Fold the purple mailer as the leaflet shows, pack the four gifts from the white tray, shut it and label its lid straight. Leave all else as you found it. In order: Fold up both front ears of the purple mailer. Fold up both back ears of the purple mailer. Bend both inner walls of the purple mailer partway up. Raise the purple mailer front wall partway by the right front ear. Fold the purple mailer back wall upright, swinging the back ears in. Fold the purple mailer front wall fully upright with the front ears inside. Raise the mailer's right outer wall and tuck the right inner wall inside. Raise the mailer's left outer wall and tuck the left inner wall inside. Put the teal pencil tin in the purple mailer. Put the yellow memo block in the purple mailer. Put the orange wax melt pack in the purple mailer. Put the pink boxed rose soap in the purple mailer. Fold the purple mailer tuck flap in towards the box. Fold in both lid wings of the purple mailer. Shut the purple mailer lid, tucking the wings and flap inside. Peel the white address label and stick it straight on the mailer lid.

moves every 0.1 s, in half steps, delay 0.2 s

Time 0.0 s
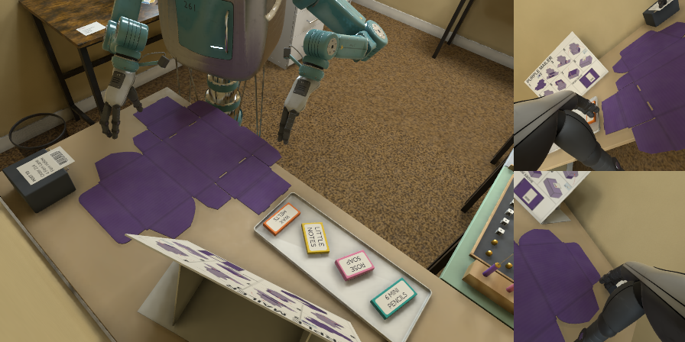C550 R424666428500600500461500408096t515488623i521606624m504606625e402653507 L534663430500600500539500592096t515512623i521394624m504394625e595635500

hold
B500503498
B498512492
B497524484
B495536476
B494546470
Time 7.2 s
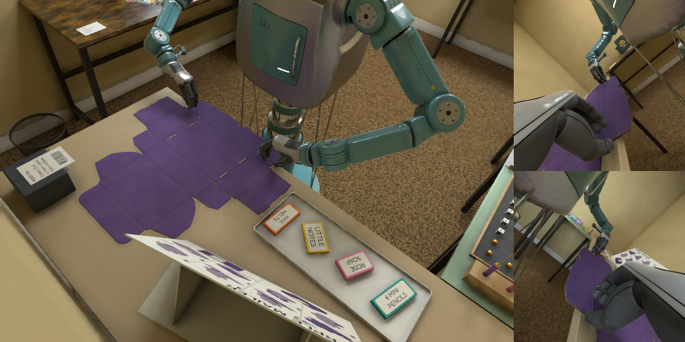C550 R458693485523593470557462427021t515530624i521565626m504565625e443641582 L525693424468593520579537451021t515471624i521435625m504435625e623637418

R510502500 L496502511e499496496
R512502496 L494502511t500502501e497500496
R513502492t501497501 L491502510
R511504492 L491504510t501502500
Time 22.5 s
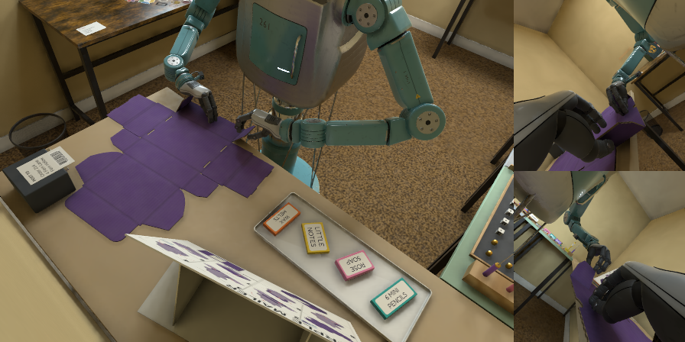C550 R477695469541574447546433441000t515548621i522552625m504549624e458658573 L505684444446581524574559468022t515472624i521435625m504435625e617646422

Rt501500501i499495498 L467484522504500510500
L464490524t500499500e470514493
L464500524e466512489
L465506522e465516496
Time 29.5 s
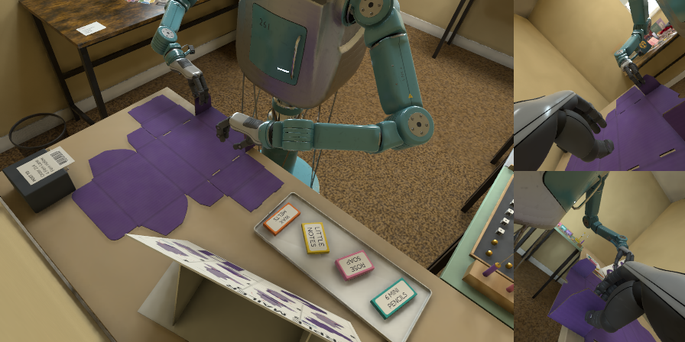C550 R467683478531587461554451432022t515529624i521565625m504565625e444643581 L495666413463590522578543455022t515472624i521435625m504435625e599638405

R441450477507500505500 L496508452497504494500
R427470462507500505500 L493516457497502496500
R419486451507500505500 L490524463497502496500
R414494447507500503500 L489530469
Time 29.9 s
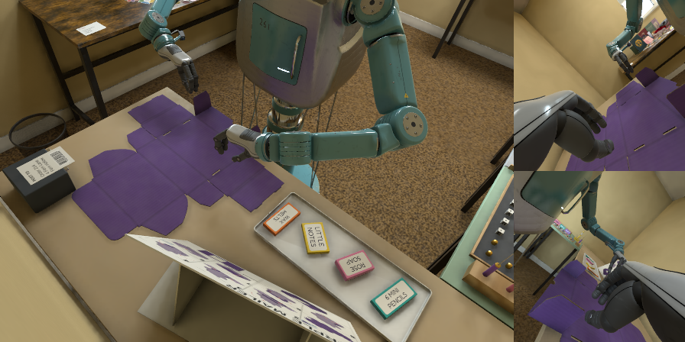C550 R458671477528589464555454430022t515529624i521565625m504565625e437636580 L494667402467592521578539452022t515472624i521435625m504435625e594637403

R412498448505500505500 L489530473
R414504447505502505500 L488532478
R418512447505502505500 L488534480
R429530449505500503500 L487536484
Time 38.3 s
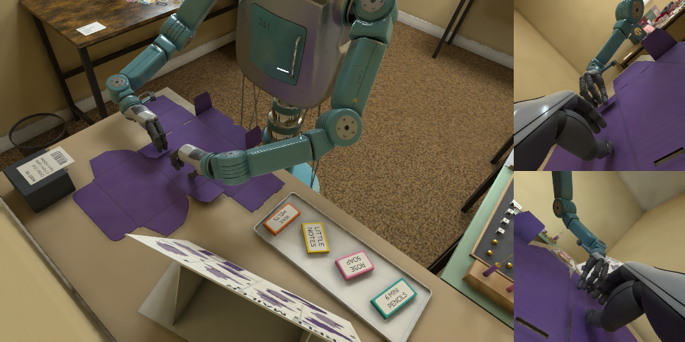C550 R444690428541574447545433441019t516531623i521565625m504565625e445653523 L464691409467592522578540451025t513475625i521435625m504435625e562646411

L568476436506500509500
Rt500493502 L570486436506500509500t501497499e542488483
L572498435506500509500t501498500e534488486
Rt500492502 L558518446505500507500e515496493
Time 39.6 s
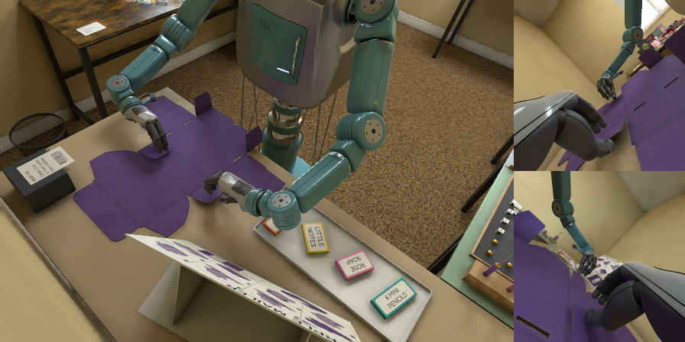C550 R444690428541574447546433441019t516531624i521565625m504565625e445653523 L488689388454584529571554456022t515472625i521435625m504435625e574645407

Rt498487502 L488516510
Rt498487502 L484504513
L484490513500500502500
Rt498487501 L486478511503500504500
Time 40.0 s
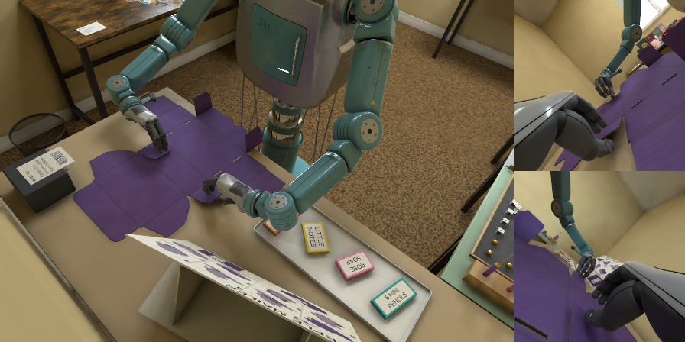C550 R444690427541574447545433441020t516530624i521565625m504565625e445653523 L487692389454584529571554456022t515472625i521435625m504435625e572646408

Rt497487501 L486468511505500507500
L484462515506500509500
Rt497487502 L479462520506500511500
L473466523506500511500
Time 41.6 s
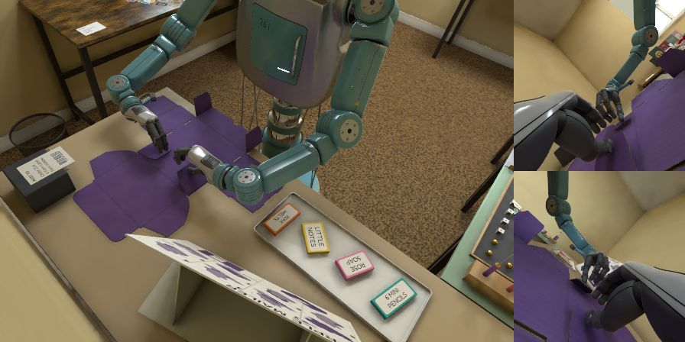C550 R444689427541574447545433441021t515529624i521565625m504565625e446653523 L465686409444574536563567460021t515470624i521435625m504435625e563651416

L496512501
L498510500t499503501
Lt499505501
R498508500 L500504500
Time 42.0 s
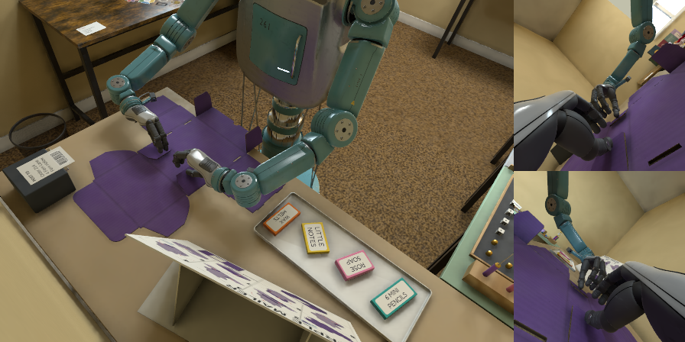C550 R444689427541574447545433441022t515528624i521565625m504565625e446653523 L464690410443574536563567460018t515468623i521435625m504435625e560651417

R493490505 L505484495t499507502
R486466514 L512462488500500498500t499508502
R481446521503500504500e472488539 L519442483497500496500
R478436528507500507500t500498500 L529434481495500493500
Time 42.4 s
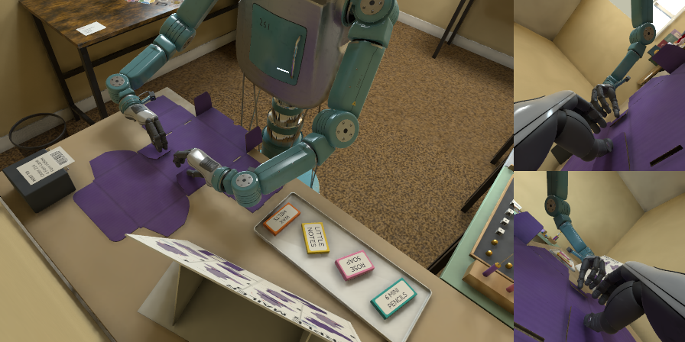C550 R443688428541575448546434441030t513520625i521565625m504565625e445653524 L464688409444575536563567460021t515471624i521435625m504435625e561652417

R474432537512500510500t502508500 L539432479492500487500t501500500
R470434550516500512500t503512499 L551434475491500483500t501498499e561464455
R465452569516500512500 L570452472491500483500t501497499
R461474584516500512500t502506499 L586474469491500483500
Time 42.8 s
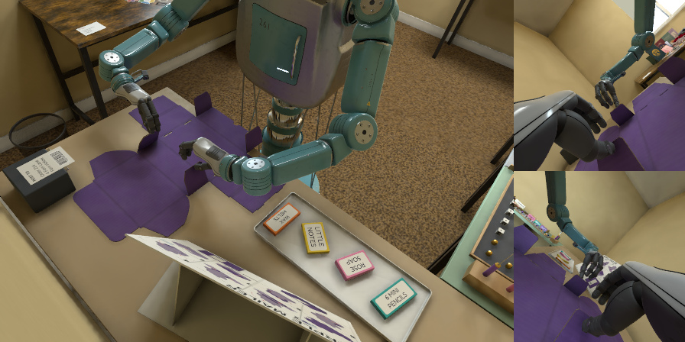C550 R438674435536580453549440437031t513519626i521565625m504565625e438650533 L472675405449580532568560457025t515475625i521435625m504435625e571648411

R459492594514498510500 L598490469489500484500
R458502598514498510500t500502500 L602500469489502486500
R460506598514500510500t500501500 L602508469492502487500
R462512598514500510500 L601512471494502487500
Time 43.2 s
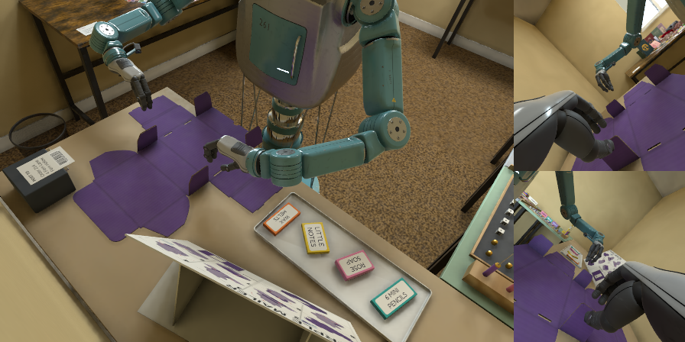C550 R430670453529588462554452431023t515527625i521565625m504565625e432644547 L491670398460588525575548454022t515472624i521435625m504435625e587641404

R467526593509500507500e497472567 L598526478494500489500e570472505
R476542585507498505500 L588542483494500491500e562478510
R484558576 L576558491
R492562562502500502500 L562560498
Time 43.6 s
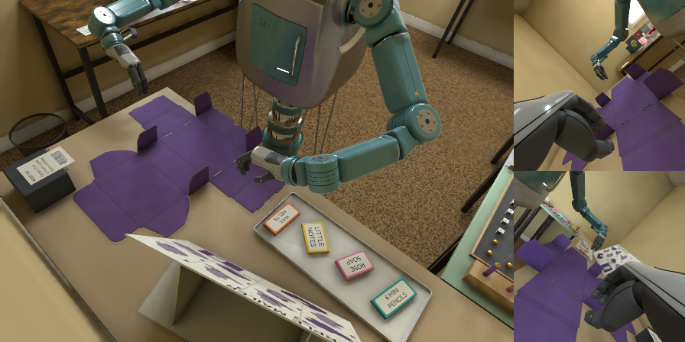C550 R422674474524592469556461427022t515528625i521565625m504565625e430638563 L512674392467592520578539451022t515472624i521435625m504435625e603636405

R496542535 L536540500
R498514512 L512516500
R500502500
hold
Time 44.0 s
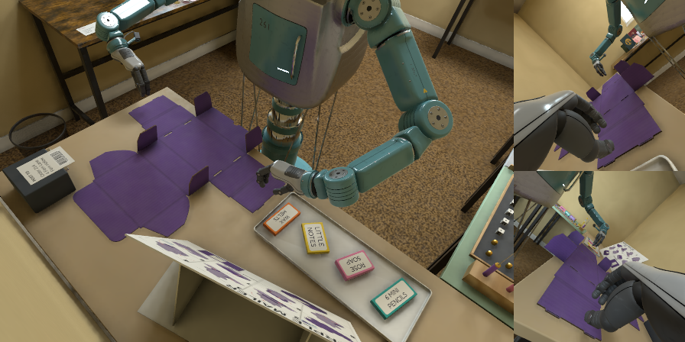C550 R420683484522593470557463427022t515528625i521565625m504565625e433638571 L523683392468593520578538451022t515472624i521435625m504435625e611636408

hold
hold
R500518500 L500518502
R500534500 L498534502
R502540500 L498540502
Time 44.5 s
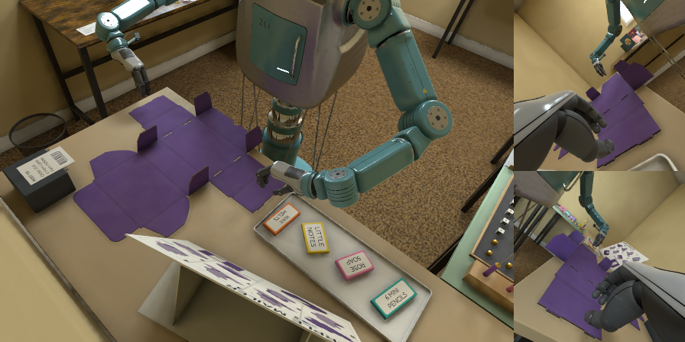C550 R420684484523593471557463427022t515528625i521565625m504565625e433638571 L523684392469593520579537451022t515472624i521435625m504435625e611636408

R502534498 L498534502
R502526498 L499526504
R502518498 L498518502
R502510500 L498510500
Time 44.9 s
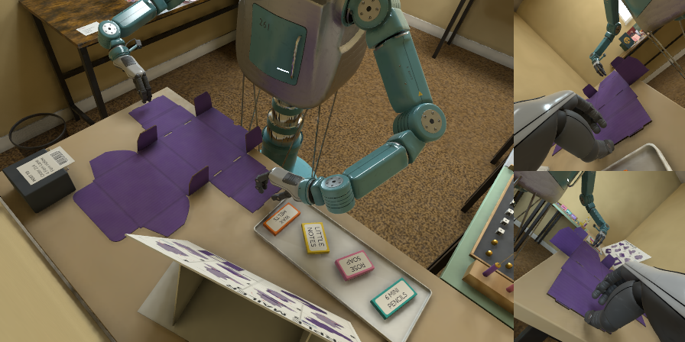C550 R421691484523593470557463427022t515528625i521565625m504565625e434641569 L522691392468593520578537451022t515472624i521435625m504435625e609639409

R500504500
hold
hold
R504502497 L497502505t499501501
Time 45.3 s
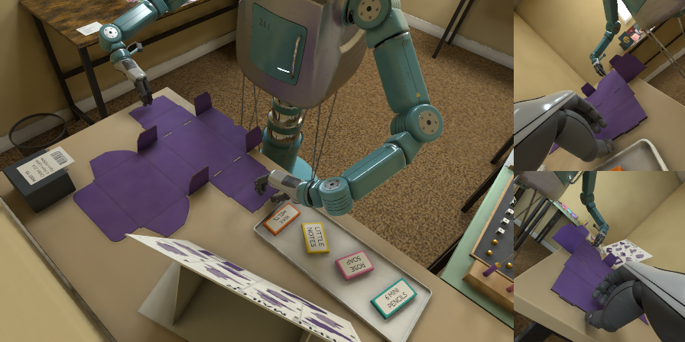C550 R421693484522593470557463427021t515529624i521565625m504565625e435642568 L522693392469593520579537451021t515471624i521435625m504435625e608640410

R507502495 L493502507
R509504492t500499500 L491504508
R509504492t500498500 L491504508
R509504490 L489504510
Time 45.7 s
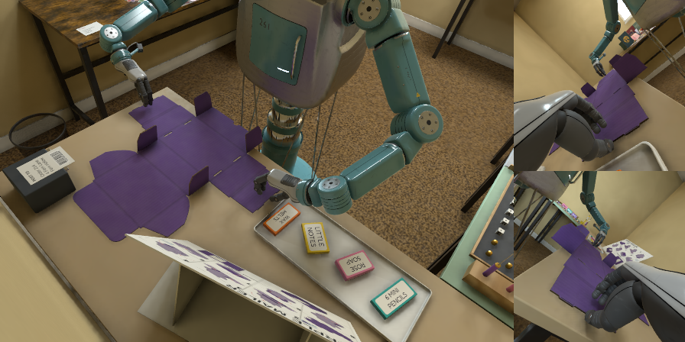C550 R422693483522593471557463427021t515529624i521565625m504565625e435642568 L521693393469593520579537451021t515471624i521435625m504435625e608640410

R509504490 L489504510
R507504495
Lt501500500
R504502497 L496502503
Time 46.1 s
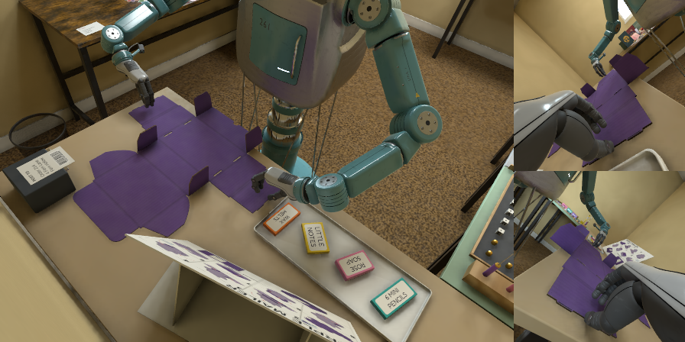C550 R423693482522593471557463427024t515526624i521565625m504565625e435642567 L520693394469593520579537451023t514473625i521435625m504435625e607640410

R504496497t501502500 L496498503
R504488497t502502500 L496490503t502498500
R504480497t502503500 L497480505
R503472495t502505500 L495472505
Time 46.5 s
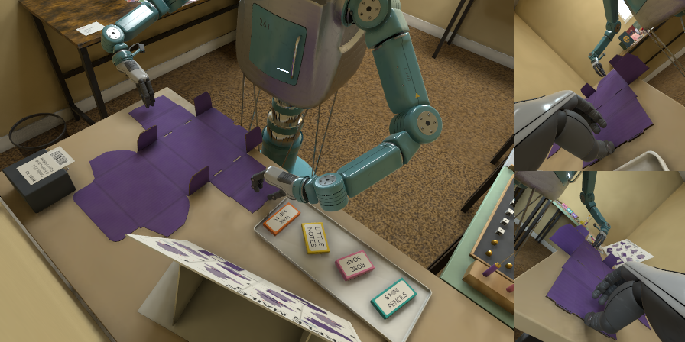C550 R423692482522593471557463427025t514525625i521565625m504565625e435642568 L520692394469593520579537450024t514474625i521435625m504435625e607640410

R507468493 L493468507t502495499
R512462488t502507499 L488462510e507482491
R519458483t502509499 L483458517t502492498
R527458477t502511498 L474458525t502490498
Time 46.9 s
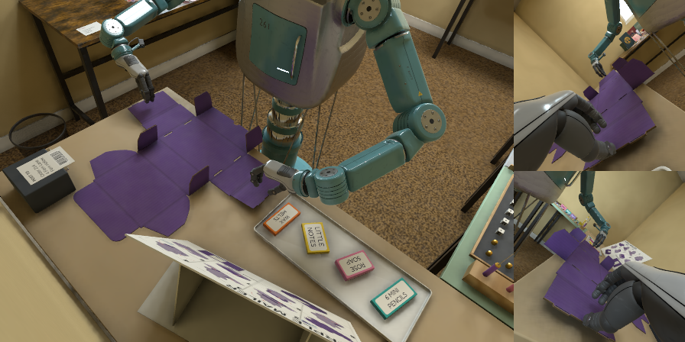C550 R424686481522593471557463427028t515523626i521565625m504565625e434640569 L519686395469593520579537450027t515477625i521435625m504435625e609639409

R532464472t502513498 L468464528t502488497
R532472470t502514497 L468472530t502487497
R530484473t503516497e494500491 L470484527t502485497
R521496480t502516496 L479496520t502486497
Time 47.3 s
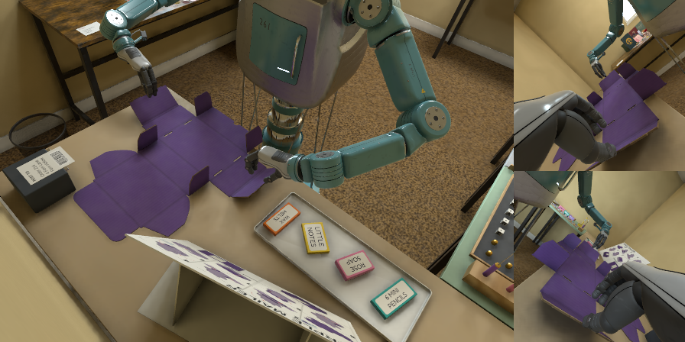C550 R429677477521593471557464426028t514522626i521565625m504565625e433638570 L514677399469593519579536450028t515478625i521435625m504435625e609635407

R509508490t502512497 L493508507t502489498
R489520508 L511520490t501495499
R474528525t500499500 L527530477t500500501
R463538535t499495502 L537538467t499505502
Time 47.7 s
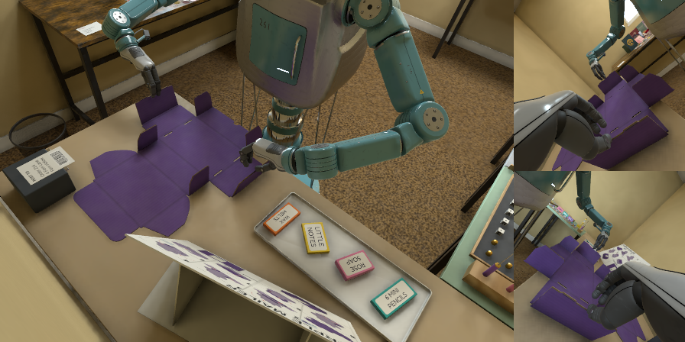C550 R431676475522593471557463427010t518540621i521565625m504565625e432638569 L512676401469593520579537450011t517461621i521435625m504435625e608636407

R459542535t498491503 L541542465t498508503
R461542535t498491503 L539542465t498508503
R464530530t499493502 L535530468t499506502
R477516520 L523516482
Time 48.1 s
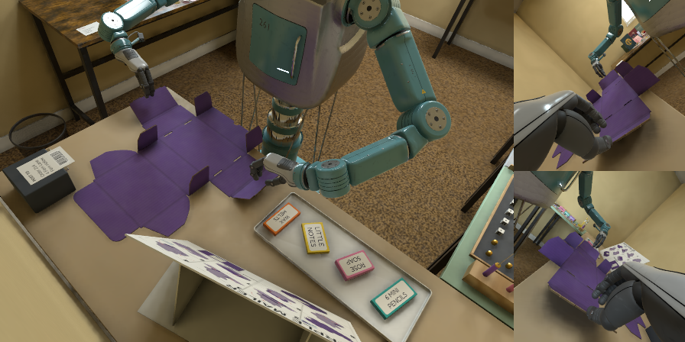C550 R424683481523593471557463427016t516534623i521565625m504565625e433638570 L519683395469593520579537451016t516466623i521435625m504435625e610636408

Lt500502500
R498502500 L500502498
hold
L500500500
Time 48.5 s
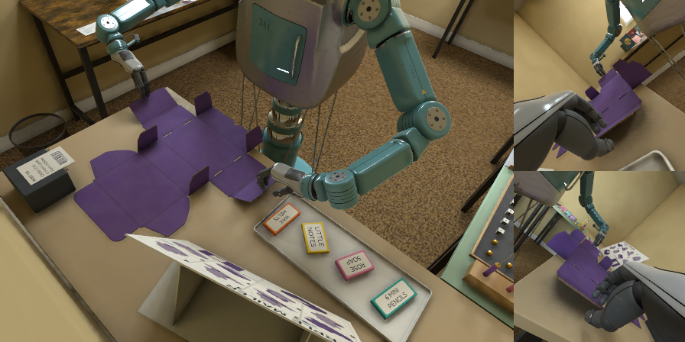C550 R420685485523593470557463427022t515529625i521565625m504565625e433639570 L523685392468593520578537451021t515471625i521435625m504435625e611637409

R506502497498500498500t500496500i500504500m500504500 L497502505503500504500t500504500i500496500m500496500
R514504489493500493500 L488506512508500511500
R519508483490500491500 L481510519508500513500
R519510481491500493500 L479512520
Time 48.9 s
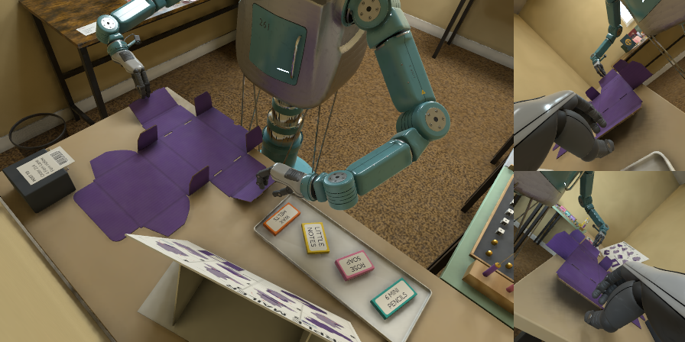C550 R421686484524592469557461427025t515527625i521567625m504567625e433639570 L522686392467592521578540451025t515473624i521433625m504433625e610637409

R519512483 L481514517t500501500
R520514485498500498500 L481516517500500502500e492506501
R514512488 L486512514e494504501
R507506493 L493506505
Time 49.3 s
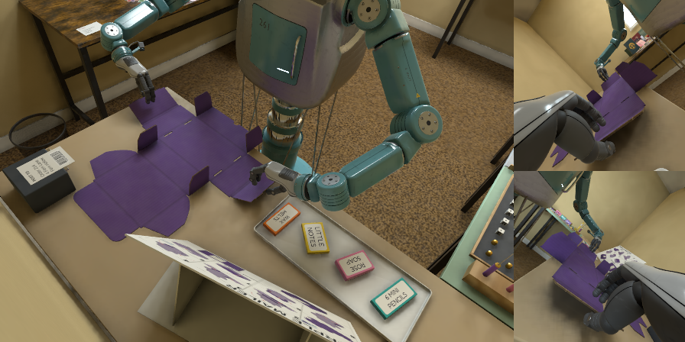C550 R425688480527589465555455429029t515525625i521569625m504569625e436643568 L518688396462589524576545452029t515475624i521431625m504431625e608641411

L498502502
hold
hold
R512480490 L488480510
R525462478 L475462522
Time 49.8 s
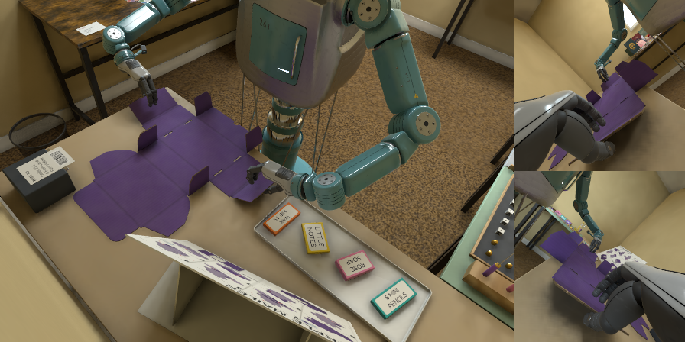C550 R426689479528589464555455430029t515525625i521569625m504569625e436644568 L516689398462589524575545452030t515476624i521431625m504431625e607642411

R534456470 L466456530
R537462467e491492495 L463460533
R537460465 L463458533
R537458467 L465456532
